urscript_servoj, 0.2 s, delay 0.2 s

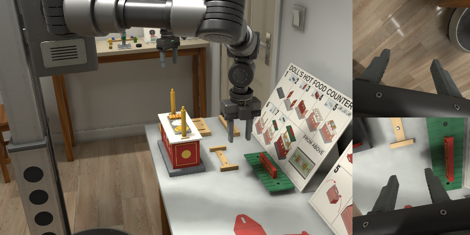R joints 91 35 -119 95 -62 -1 63, 520 -294 139, -1 0 -100, 100 -6 -1, 45. L joints 95 55 -116 104 -68 -2 -98, 475 410 181, 0 0 -100, -83 -56 0, 68. Torso joints 839. Base. Camera 92 -1252 691, 21 88 -42, 97 -25 -4
servoj([1.5933, 0.6147, -2.0825, 1.6582, -1.0745, -0.0131, 1.0940]) # right
rq_move(152) # right
servoj([1.6625, 0.9550, -2.0221, 1.8069, -1.1935, -0.0333, -1.7094]) # left
rq_move(97) # left
set_torso([0.839])
set_base([0.000, 0.000, 0.0000])

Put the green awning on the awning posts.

servoj([1.5026, 0.4915, -2.1166, 1.2219, -1.0060, 0.1267, 0.8548]) # right
servoj([1.6616, 0.9554, -2.0223, 1.8062, -1.1925, -0.0333, -1.7103]) # left
set_base([0.000, 0.000, 0.0002])
